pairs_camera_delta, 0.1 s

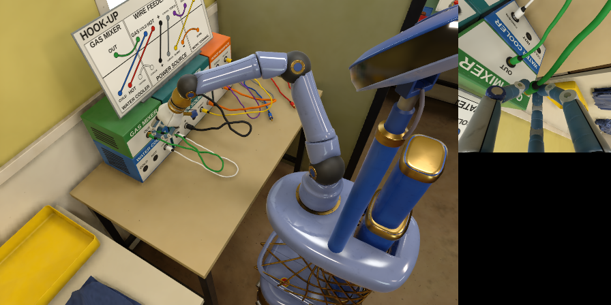R -252 -71 1162, -51 52 68, -7 77 -64, 10, tips 0 -17 148, 5 10 146, -6 9 146. Base. Camera 1911, -4 -64 -76

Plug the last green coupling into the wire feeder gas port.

position x=+40 y=-20 z=+41 rotation rx=+0.8 ry=+5.7 rz=+7.6 grip=+30 thumb thumb_x=+0 thumb_y=+37 thumb_z=-25 index index_x=-31 index_y=-27 index_z=-34 middle middle_x=+32 middle_y=-27 middle_z=-35 | base forward=+0 left=+0 turn_left=+0.0
